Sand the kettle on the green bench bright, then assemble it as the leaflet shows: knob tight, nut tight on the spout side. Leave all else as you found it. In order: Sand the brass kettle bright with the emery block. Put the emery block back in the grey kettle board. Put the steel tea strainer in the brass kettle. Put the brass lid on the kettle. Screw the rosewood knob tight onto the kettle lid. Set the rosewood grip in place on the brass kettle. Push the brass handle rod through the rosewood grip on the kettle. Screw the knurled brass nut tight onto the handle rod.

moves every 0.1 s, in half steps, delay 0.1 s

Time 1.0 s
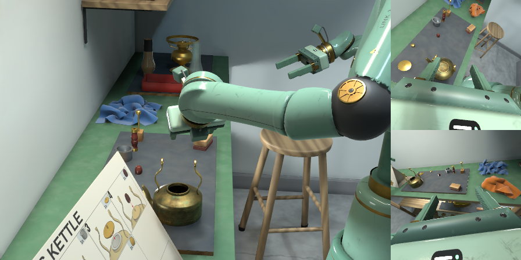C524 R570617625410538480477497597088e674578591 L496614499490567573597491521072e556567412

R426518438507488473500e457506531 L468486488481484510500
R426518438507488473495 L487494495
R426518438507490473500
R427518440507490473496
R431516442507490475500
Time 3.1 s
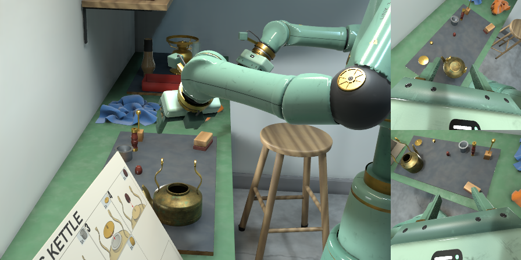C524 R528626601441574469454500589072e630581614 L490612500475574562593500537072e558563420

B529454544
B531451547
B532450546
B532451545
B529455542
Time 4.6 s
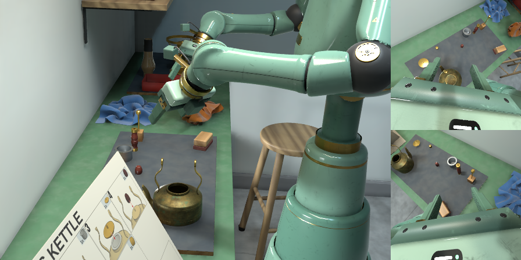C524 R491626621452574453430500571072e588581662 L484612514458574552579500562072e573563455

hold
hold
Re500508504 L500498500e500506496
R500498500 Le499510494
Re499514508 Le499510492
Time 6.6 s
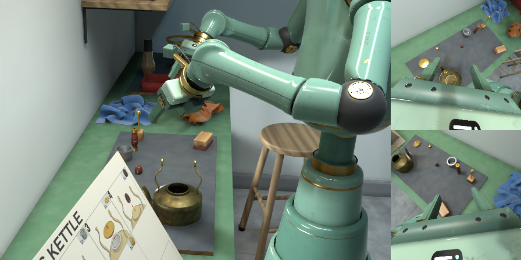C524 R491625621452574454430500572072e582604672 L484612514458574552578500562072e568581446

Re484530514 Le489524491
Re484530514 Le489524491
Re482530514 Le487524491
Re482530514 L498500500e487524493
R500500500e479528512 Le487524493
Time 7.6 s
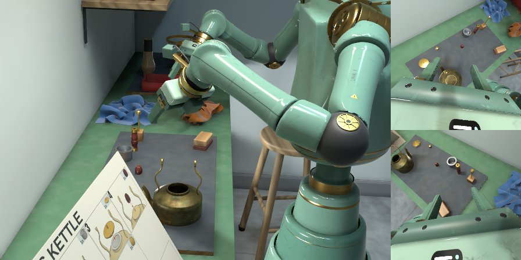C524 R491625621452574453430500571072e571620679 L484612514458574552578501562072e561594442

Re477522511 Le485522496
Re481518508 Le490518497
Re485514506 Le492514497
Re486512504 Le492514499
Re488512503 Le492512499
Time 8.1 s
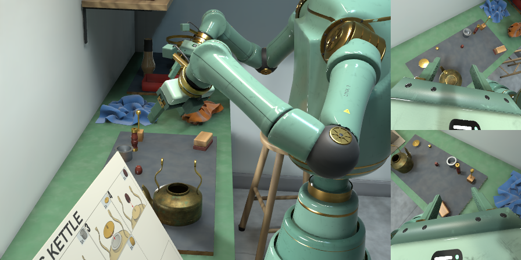C524 R491625621452574453430500571072e566625681 L484612514458574552578501562072e557599441

R500502500 L500502502
Re492506503 Le496506498
R502502500
R502502500
hold
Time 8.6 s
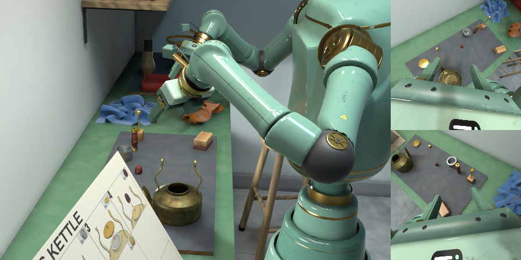C524 R491626621452574453430500571072e565626682 L484612514458574552578500562072e556600441

hold
hold
R500510500e499486524 L500510500e501496494
R500526500e498474549 L500528500e502496486
R500542500500500498500e496478555 L498540500e502506484
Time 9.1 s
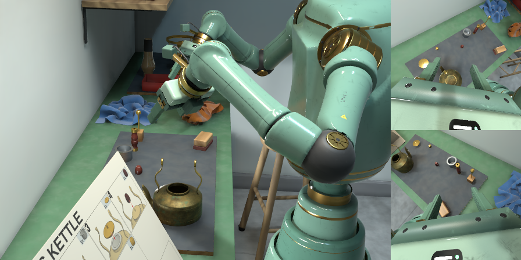C524 R491627621452574453430500571072e565624687 L484614514458574552578501562072e557600439

R500546502e497488545 L498544500e500514486
R500542502e496496537 L500540498e501516488
R502528502e495494529 L504528500e501510490
R504510500e498484520 Le503498494
Re501484510 L502498500
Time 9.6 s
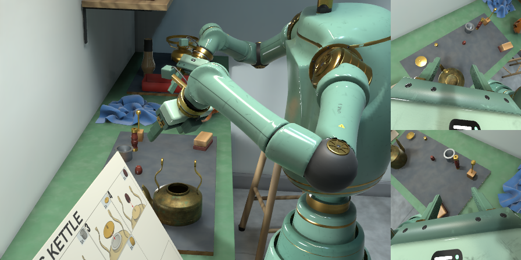C524 R491638621453575453430500571072e563621696 L484624514458574552578500562072e557602437

R502498500
hold
hold
R509508495502494500500 L506510497488512497488
R521520490504488500500 L513520494473524495460
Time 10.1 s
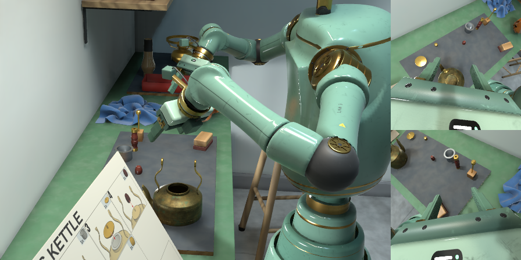C524 R491637621453575453430500571072e564620697 L484624514459575552579501561072e556602437

R538536479506476497500 L519530490457538491467
R553550470507464495500 L524542485442552487476
R560558465509456493500 L526552483436560483500
R560560465509454493500 L524560481438560483500
R549552470507464495500 L516570484447554480500
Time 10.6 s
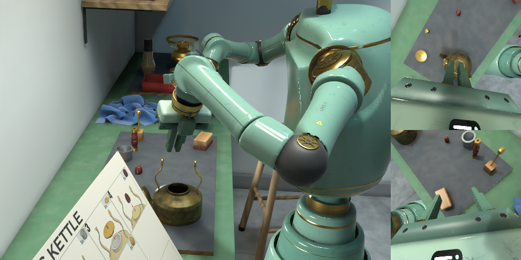C524 R503650614471580447412499547072e565622696 L490635510486596523598510518010e540602444

R537542475506478497500 L511574489459546479500
R520534482502490498500 L507562495476528487500
R506524485 L504542498
R501512490 L502520500
hold
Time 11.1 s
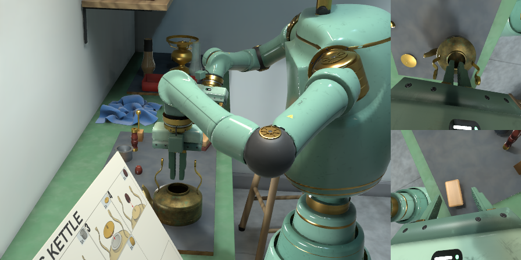C524 R510659608480582446406500534072e565626694 L492650508500600500599500490010e533603449

hold
hold
hold
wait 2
R501506494500500500496 L502508498498500500500
R500514486500500500490 L504516496
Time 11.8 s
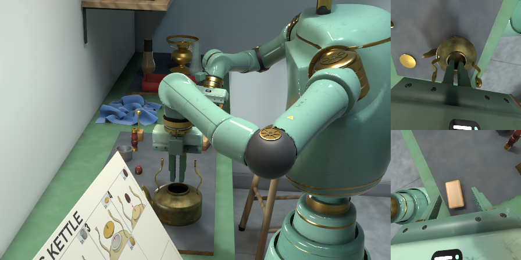C524 R509660608480582446406500534071e564626693 L492651508500600500599500490010e533604449

R500522480502502500500 L504522496
R499524476 L502522498
R499524478 L502520500
R498522484 L502516500
R497518488 L500508500
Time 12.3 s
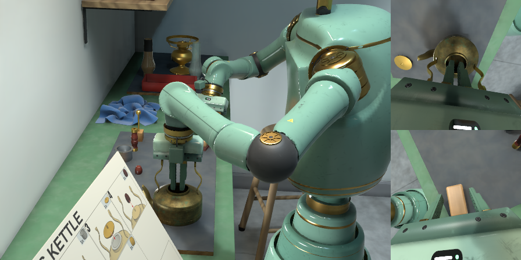C524 R509666602480582447406500534062e562631689 L492656507500600500599500490010e534606449

R497514490 L500502500500500500529
R499508494 L500498500500502500500
L500498500500504500500
L500498500500504500500
L502498502
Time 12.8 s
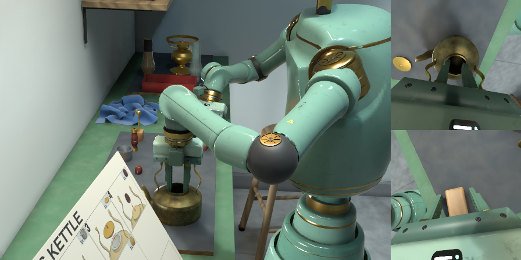C524 R508669601480582447406499535062e562633688 L492657507500600500599500488028e534606449

hold
R502500500500500500460
R502500500500500500460
R500500500500500500460
R500500500500500500490
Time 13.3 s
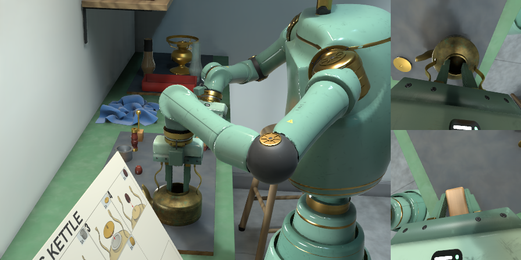C524 R508669601480582447406499535040e562633688 L492657507500600500599500488028e534606449

R500500500500500500490
R502500500500500500490
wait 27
R500496500
R500484500
R500466500500496502500
R500446500502478516500
R500432498504456534500
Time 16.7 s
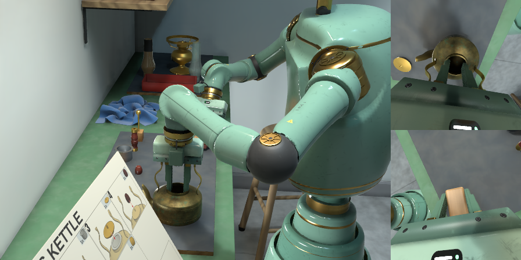C524 R508664601480582446405498532040e560630689 L492657507500600500599500488028e534606449

R499438492508438549500
R496454486511428557500
R495476478511426563500
R497496474512426565500
R499506472514426565500
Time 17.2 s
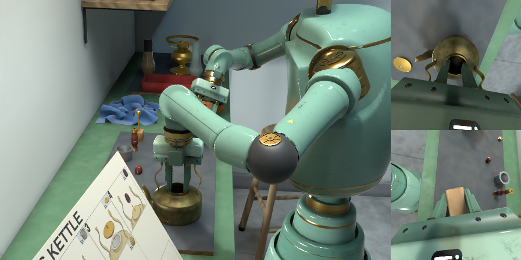C524 R508652597475576440418450471040e556623692 L492657507500600500599500488028e534606449

R497510472514428567500
R495510470514430569500
R495510470516432571500
R497512472519434572500
R499512472519434572500
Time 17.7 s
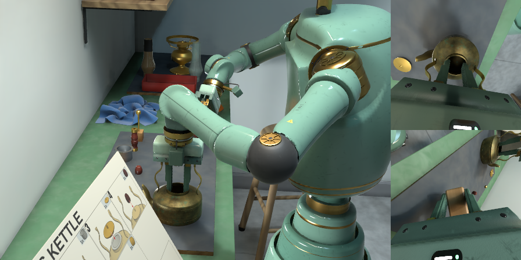C524 R506655589471568432496429430040e553622691 L492657507500600500599500488028e534606449

R497510470519436574500
R495510470519438576500
R497510472521442578500
R497512474521444576500
R497512474518452566500
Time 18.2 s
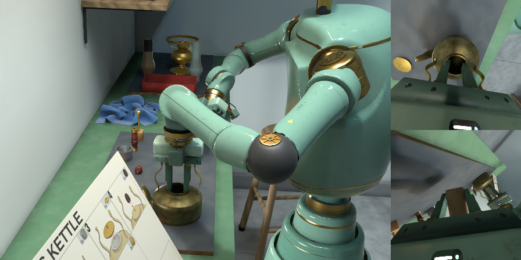C524 R505658581466559426576470442040e548621688 L492657507500600500599500488028e534606449

R495514474514462551500e472488487
R493518477507478529500e474496483
R493520479
R497512488
R500502496
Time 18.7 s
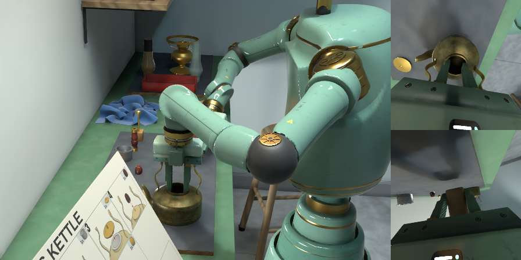C524 R503663574466554423592501461040e543621684 L492657507500600500599500488028e534606449

hold
hold
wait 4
L500484500
L501470506500504500500
L502472534500530502500
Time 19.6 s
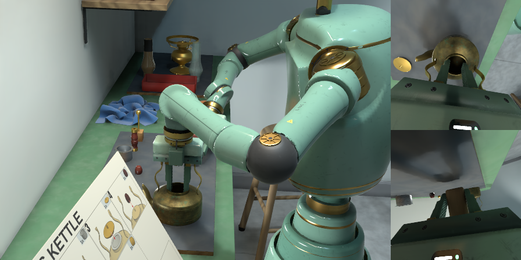C524 R503663574466554423592501460040e543622684 L492656507500600500599499488028e534606449

L504484566500560500500
L502494590500580500500
L502498602500590500500
L505500608502594500500e436500576
L504500606502594500500e443498579
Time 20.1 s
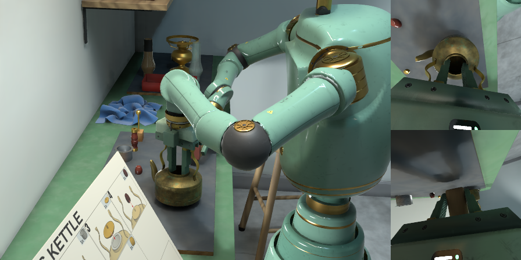C524 R503663574466554423592501460040e543622684 L492653528500600499571499430028e518604465

L505502594502590500500e452492574
L503502578502580502500e463488565
L504504554502554502500
L502504534500526500500
L502510518500508500500
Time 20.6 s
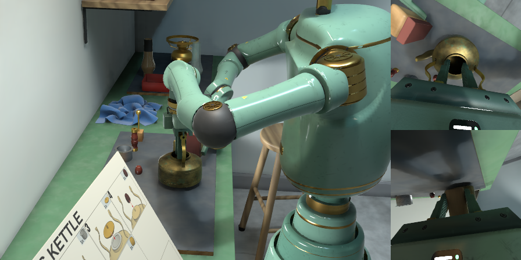C524 R503663574466554423592501460040e544621684 L493655549500600499510499401028e509602480

L501514508
L502508504
hold
L500502500
hold
hold
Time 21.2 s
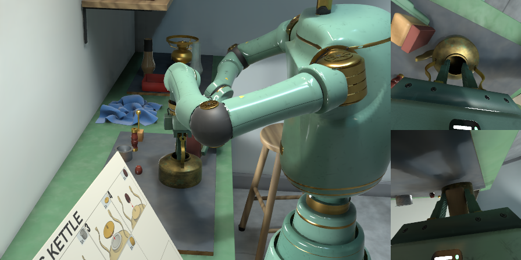C524 R503663574466554423592501460040e544621684 L493657551500600499509499400029e509603481

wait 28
R500500498
R501502494498500502500
R503502490
R503500490496500502500
R501500490
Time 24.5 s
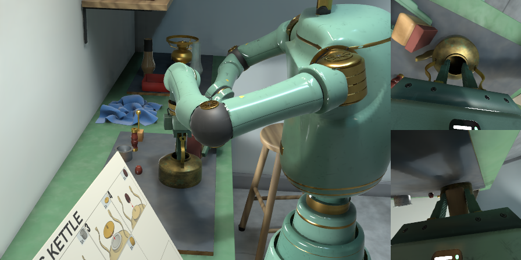C524 R503664573466553423592501460040e544623683 L493657551500600499509499400029e509603481

R501502490496500500500
R501502490
R499500490
R497500490
R497500490
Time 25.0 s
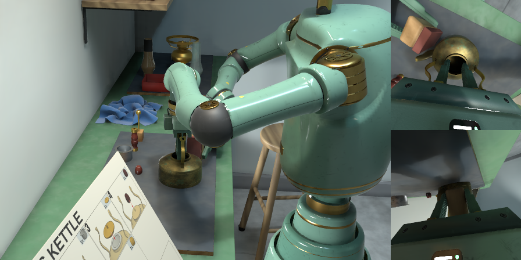C524 R503664570466551421592501460040e543626681 L493657551500600499509499400029e509603481

R497500490
R497498492
R500498500 L500500500
hold
hold
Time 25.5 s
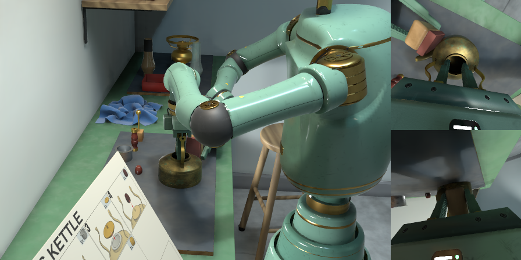C524 R503664569466552422592501460040e542626680 L493657551500600499509499400029e509603481

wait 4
R500480498 L500498500
R500472496
R500508496
R500542496 L502498500500498500500
R500508498 L502498502
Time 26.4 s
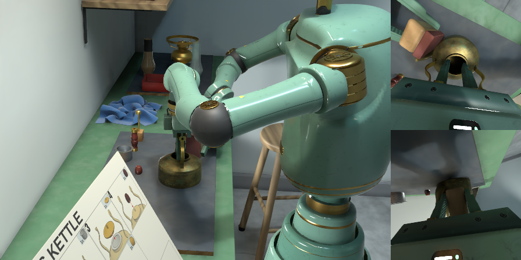C524 R503664568466552422592501460040e543627680 L493657551500600499509499400029e509603481

R502464496
R502490496
R500534498 L502498502500498500500
R500508498
R500464498 L502498502502498500500
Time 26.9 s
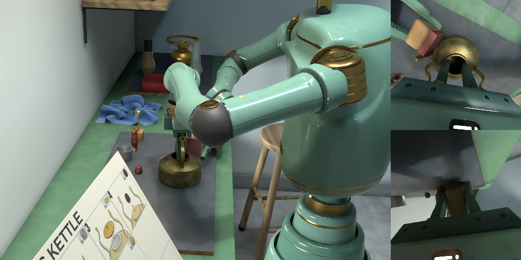C524 R503666568466551421592501460040e543626680 L493657551500600498510498401029e509603481

R500490498 L502498502502498500500
R500534498
R502508498 L502498504500498500500
R500462498
R500488498 L500498502502498500500
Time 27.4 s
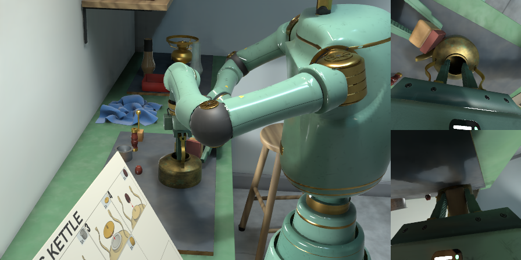C524 R503664568466552422592501460040e542625680 L493657551500600498512498401029e509603482

R500534496
R500508498 L500498502502498500500
R500462498
R500490498 L502498502502498500500
R500534498498500502500
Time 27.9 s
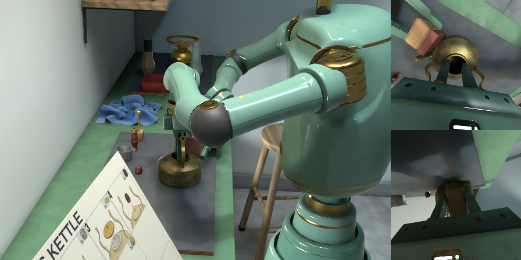C524 R503662568466552422592501460040e542625680 L493657551500600499513499401029e509603481

R502508498 L502498502500498500500
R502462498
R500488498 L502498502502498500500
R500534498
R500506498
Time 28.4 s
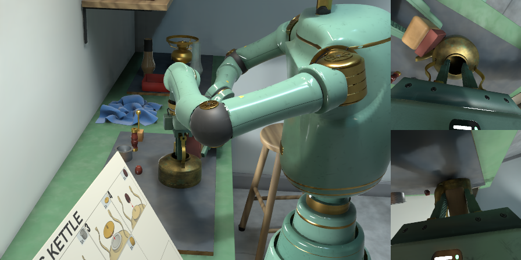C524 R503665568465551422592501460040e543627680 L493657551500600499515499401029e509603481

R500462498 L502498504500498500500
R500488498
R500534498 L502498502502498500500
R500508498 L502498502502498500500
R500462498
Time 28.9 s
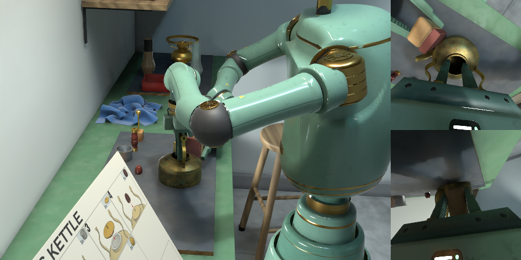C524 R503666568465551421592501460040e543627680 L493657551500600499516499401029e509603481

R500488498 L500498502502498500500
R500534498
R500508498
R500462498 L502498502500498500500
R500488498
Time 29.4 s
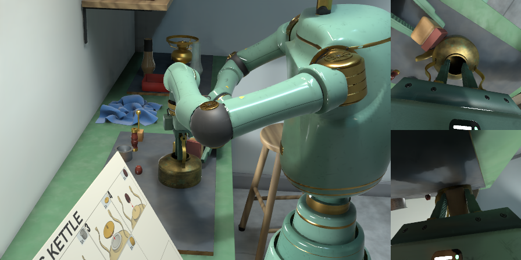C524 R503664568465551422592501460040e542625680 L493657551500600499517499401029e509603481

R500532498 L502498502502498500500
R500506498
R500460498506500497500 L502498502502496500500
R498484502531498486500e433434480 L502498502502486500500
R497526506554498476500e395398450 L502498502502480500500
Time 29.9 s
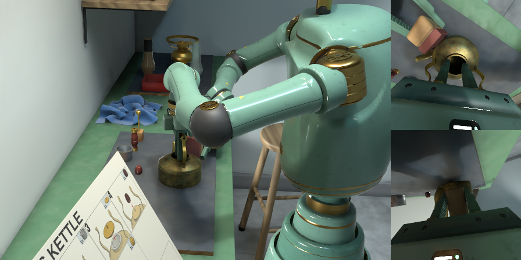C524 R503662568466555424592501460040e537621678 L493657551500600499521499402029e509604481

R492500503544500481500e406388451 L500498500500484500500
R491458493e440400465 L502498502500492500500
R495474495506500499500e472442483 L502498504502494500500
R500512504e493488495 L502498504502496500500
R502522504e502508500
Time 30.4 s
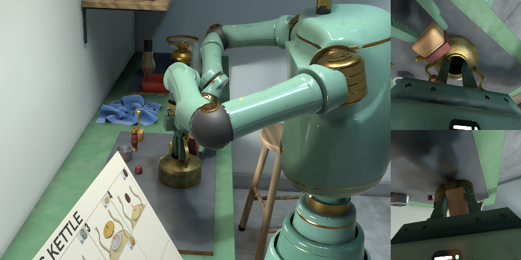C524 R501661568473575440592501461040e523602671 L493657551500600499532499405029e510605481

R500510502 L500498504
hold
hold
hold
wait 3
R497482494 L500498502500498500500
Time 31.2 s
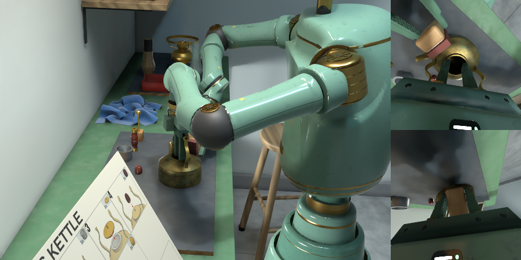C524 R502663569473575440592501461040e524603671 L493657551500600499532499405029e510605481

R497474492 L500498502500496500500
R500508500
R503542510 L500498502502496500500
R500510502 L502498504502496500500
R495464493e487466493 L500498504500496500500
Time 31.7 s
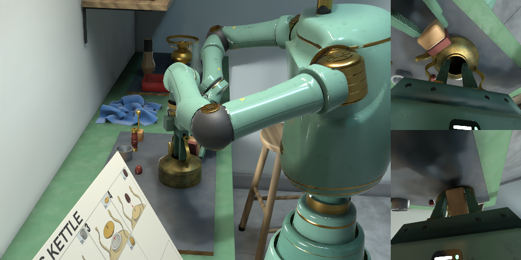C524 R501664569473575440592501461040e524603672 L493657551500600499535499406029e510605481

R498490496e487472493 L502498502500496500500
R503536506e500510498 L502498500500496500500
R500508502 L502498502502496500500
R495464491 L500498502502496500500
R497490494 L502498500500496500500
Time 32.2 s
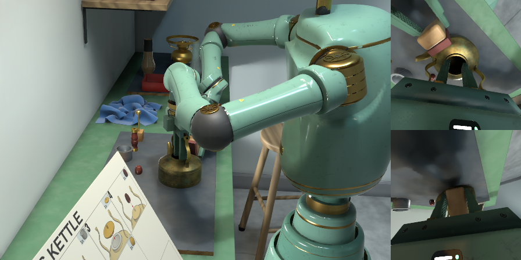C524 R501662569473575440592501461040e523600671 L493657551500600499538499407029e510605481

R505534505 L502498502500496500500
R502508502 L502498504500496500500
R497464492 L502498504500496500500
R500490496 L502498502502496500500
R505534505 L502498500502496500500
